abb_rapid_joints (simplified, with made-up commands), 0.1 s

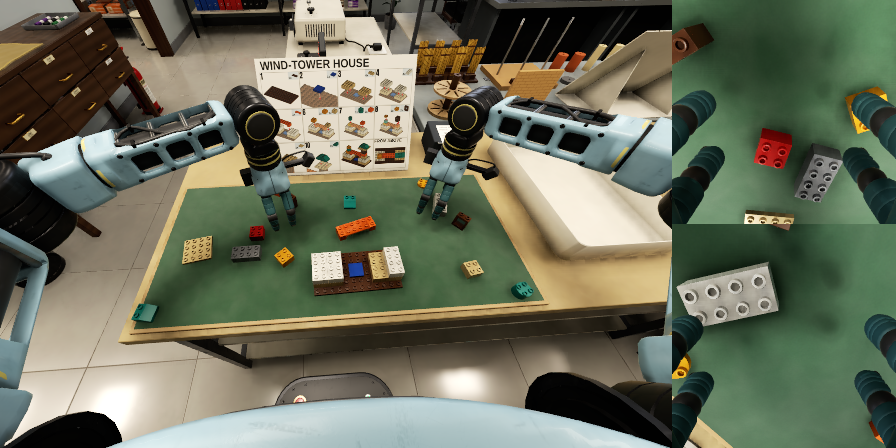R joints 98 51 -107 89 96 -80 -111, 522 -275 73, -1 1 -100, -85 53 1, 88, tips 19 -52 131, 19 52 131, -19 52 131, -19 -52 131. L joints 87 31 -87 93 87 -91 79, 492 97 100, 0 0 -100, -95 -30 0, 74, tips 18 45 131, 19 -45 131, -19 -45 131, -19 45 131. Torso joints 641. Base. Head -4 54. Camera 127 -6 531, 58 -4 -81, -7 -100 0
T_ROB_R: MoveAbsJ [97.9,50.9,-106.8,88.6,96.0,-79.7,-111.4], v10, fine, tool0;
T_ROB_R: g_MoveTo 87.9;
T_ROB_R: Set_thumb [19.1,-51.9,130.9];
T_ROB_R: Set_index [18.6,52.2,131.2];
T_ROB_R: Set_middle [-18.6,51.9,131.1];
T_ROB_R: Set_ring [-18.6,-52.0,130.9];
T_ROB_L: MoveAbsJ [86.9,30.8,-87.4,92.7,87.1,-91.1,79.5], v10, fine, tool0;
T_ROB_L: g_MoveTo 73.8;
T_ROB_L: Set_thumb [18.2,44.8,131.1];
T_ROB_L: Set_index [18.6,-45.2,131.1];
T_ROB_L: Set_middle [-18.6,-44.8,131.3];
T_ROB_L: Set_ring [-18.6,44.8,131.1];
Set_torso [641.1];
Set_base [0.0,0.0,0.0];
Set_head [-4.0,54.0];

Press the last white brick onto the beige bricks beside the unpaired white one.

T_ROB_R: MoveAbsJ [96.0,48.7,-107.7,81.3,95.7,-77.3,-124.7], v300, fine, tool0;
T_ROB_R: g_MoveTo 88.3;
T_ROB_R: Set_thumb [19.1,-52.1,130.9];
T_ROB_R: Set_index [18.6,52.3,131.0];
T_ROB_R: Set_middle [-18.6,52.3,131.0];
T_ROB_R: Set_ring [-18.6,-52.9,130.3];
T_ROB_L: MoveAbsJ [86.9,30.8,-87.3,92.8,87.2,-91.2,79.5], v10, fine, tool0;
T_ROB_L: Set_thumb [18.2,44.9,131.4];
T_ROB_L: Set_index [18.6,-44.8,131.1];
T_ROB_L: Set_middle [-18.6,-45.2,131.3];
T_ROB_L: Set_ring [-18.6,44.8,131.2];
Set_base [0.0,0.1,0.0];
